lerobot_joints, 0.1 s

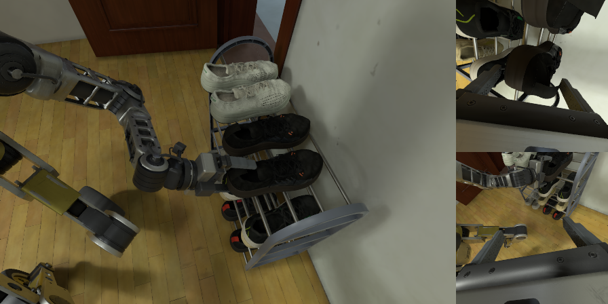R joints 57 42 -38 123 -76 79 -17, 346 -41 781, -7 77 -63, 100 3 -7, 110. L joints -3 38 -19 126 -24 -88 -19, 427 364 579, 65 59 -48, 35 32 88, 110. Torso joints 103. Camera 514 117 1108, -23 48 -85, 88 48 4
{"right_j1.pos": 57.0, "right_j2.pos": 41.6, "right_j3.pos": -37.8, "right_j4.pos": 122.7, "right_j5.pos": -75.8, "right_j6.pos": 79.5, "right_j7.pos": -17.0, "right_grip.pos": 100, "left_j1.pos": -2.7, "left_j2.pos": 37.6, "left_j3.pos": -19.2, "left_j4.pos": 126.2, "left_j5.pos": -23.9, "left_j6.pos": -87.5, "left_j7.pos": -19.0, "left_grip.pos": 100, "t1.pos": 103.4}

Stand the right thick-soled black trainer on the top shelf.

{"right_j1.pos": 57.1, "right_j2.pos": 41.5, "right_j3.pos": -37.8, "right_j4.pos": 122.6, "right_j5.pos": -75.8, "right_j6.pos": 79.5, "right_j7.pos": -16.9, "right_grip.pos": 100, "left_j1.pos": -0.9, "left_j2.pos": 36.9, "left_j3.pos": -19.1, "left_j4.pos": 133.7, "left_j5.pos": -18.7, "left_j6.pos": -97.6, "left_j7.pos": -23.1, "left_grip.pos": 100, "t1.pos": 102.8}
